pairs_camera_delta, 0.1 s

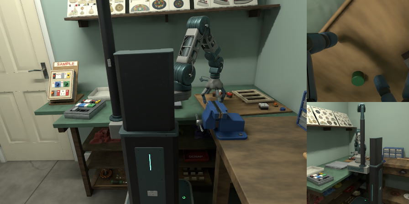R 406 -8 1307, 5 93 37, 100 -7 3, 90, tips 0 -54 157, 124 0 138, 0 54 157, -123 0 139. Base. Camera 539, -6 -93 -37

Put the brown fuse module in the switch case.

position x=-3 y=+13 z=+5 rotation rx=+0.1 ry=+0.0 rz=-0.1 grip=+1 thumb thumb_x=+0 thumb_y=+0 thumb_z=+0 index index_x=+0 index_y=+0 index_z=+0 middle middle_x=+0 middle_y=+0 middle_z=+0 ring ring_x=+0 ring_y=+0 ring_z=+0
